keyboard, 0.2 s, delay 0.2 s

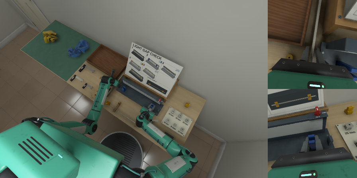R 86 1113 314, 48 53 70, 82 0 -57, 20. L -226 1142 564, 25 89 38, 83 0 -56, 24. Base. Camera 2022, -6 92 39, 100 6 0

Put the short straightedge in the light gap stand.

R> x20 L> x24
